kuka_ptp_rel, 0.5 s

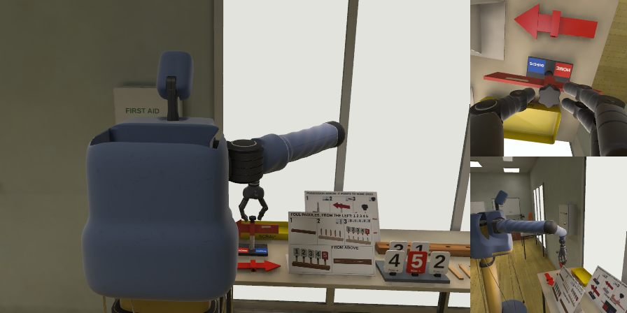R joints 94 45 -112 105 -71 -2 53, 730 -276 203, 1 1 -100, -11 99 1, 48, tips 0 -36 176, 15 35 178, -15 35 178. Torso joints 842. Base. Camera -1218 -273 1040, 97 5 -25, 5 -100 1

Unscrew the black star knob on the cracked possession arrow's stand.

PTP_REL {A1 -4.05, A2 0.73, A3 4.95, A4 -0.33, A5 -2.88, A6 -2.16, A7 51.64}
GRIP(48.7)
SET_torso({t1 8.9})
